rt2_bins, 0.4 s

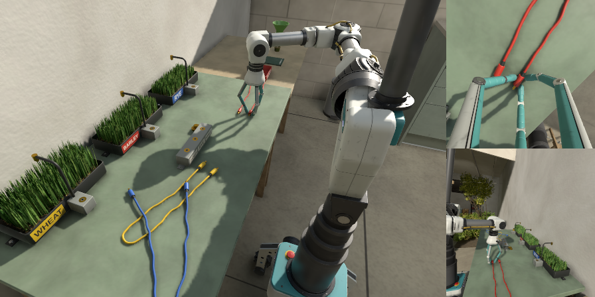R 407 -406 12, 0 0 -100, -100 -5 0, 20, tips 0 -17 200, 14 9 199, -14 8 199. Base. Camera 175 612 666, 26 -72 -65, -94 -35 2

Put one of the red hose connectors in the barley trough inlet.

0 128 128 128 128 128 128 251 128 143 122 112 119 121 143 118 121 128 128 128
